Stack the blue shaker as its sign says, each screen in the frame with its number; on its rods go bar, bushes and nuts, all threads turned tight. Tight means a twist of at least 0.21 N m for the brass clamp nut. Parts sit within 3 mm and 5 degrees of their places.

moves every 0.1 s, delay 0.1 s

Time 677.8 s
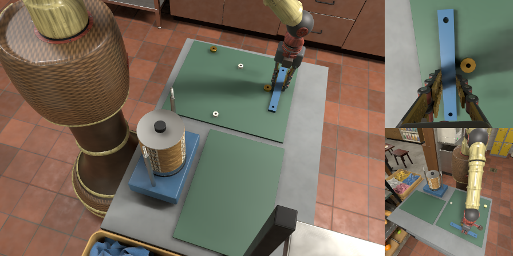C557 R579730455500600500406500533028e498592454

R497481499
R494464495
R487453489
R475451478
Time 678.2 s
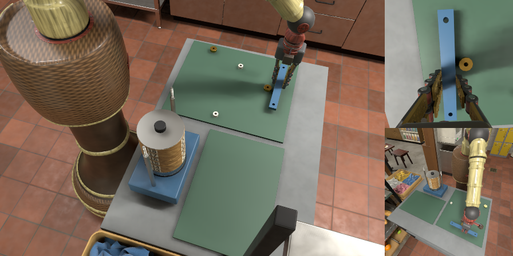C557 R578724454500600500406500533027e496585453

R463458467
R456464461
R455466459
R455467460500499502500
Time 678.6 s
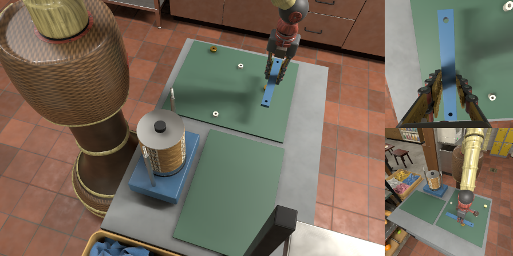C557 R565706442501600500406501533027e487564447

R454467460
R454467461
R454466460
R454467460
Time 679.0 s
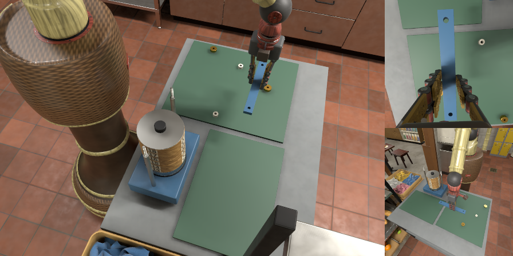C557 R544692424501600501405500532027e470544436

R454466460
R454467461499499501500
R454467461
R454467461
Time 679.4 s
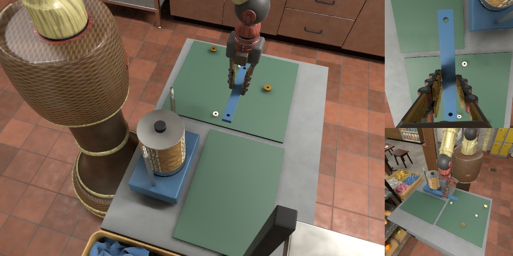C557 R525679407501600500405501531027e454532430

R454466461
R454466460
R454467460
R454468461
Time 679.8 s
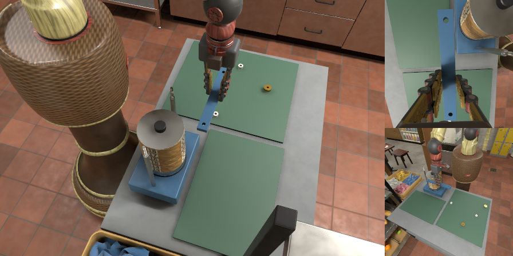C557 R509668393501600500405501531027e442524427

R453469462499499501500
R453473464
R456478468
R467486478
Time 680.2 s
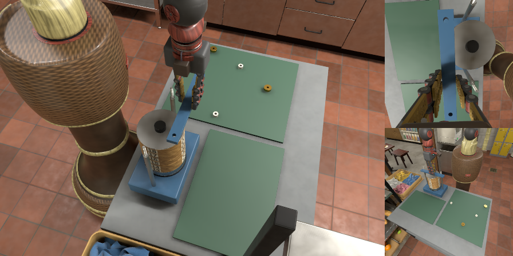C557 R490656377501600500405501531027e427517425

R479492487
R490496494
R496497498
R497498500
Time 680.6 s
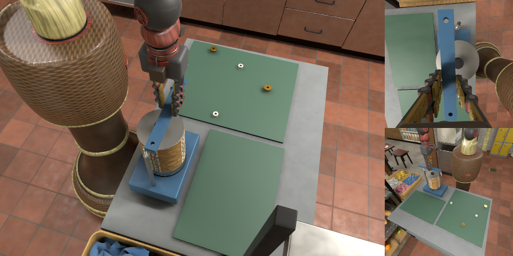C557 R481653370500600500405500530027e422516424

hold
hold
hold
hold
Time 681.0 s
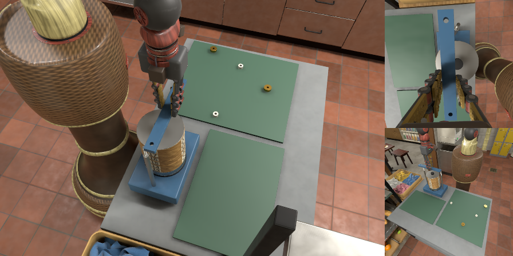C557 R480653370500600500405500530027e422515424

hold
hold
R499497502
hold
hold
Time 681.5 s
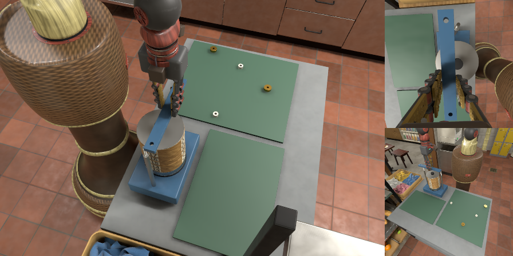C557 R480653370500600500405500531027e422515425

hold
R492499504
R485500506
R483501507
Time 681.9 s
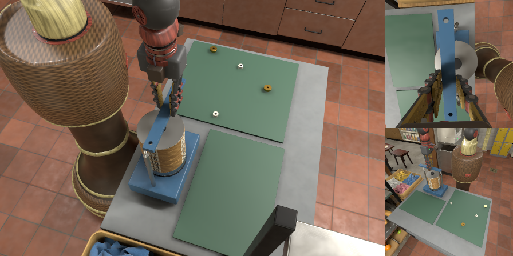C557 R478653371500600500405500530027e420515426

R486502506
R492504504
R497506501
R499506500
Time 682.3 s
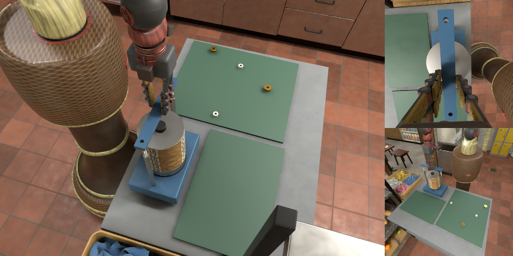C557 R474655373500600500405500531027e419515426

R499505501
R498504502
R498504502
hold
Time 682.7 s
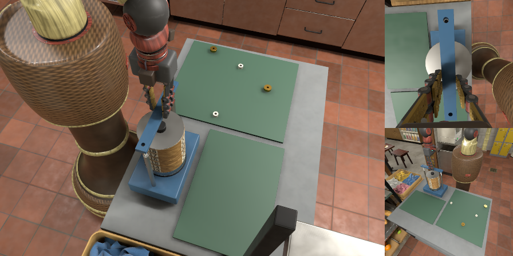C557 R474658373500600500405500531027e420516425

hold
hold
R499503501
R499509501
R498514501
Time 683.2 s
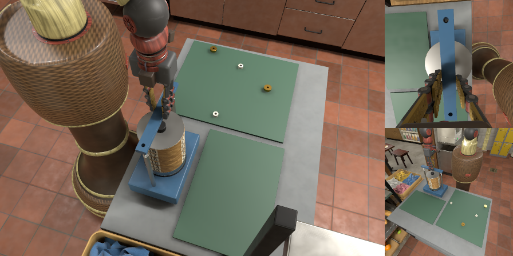C557 R474660373500600500405500531027e422517423

R499513501
R498512502
R499509501
R498506501
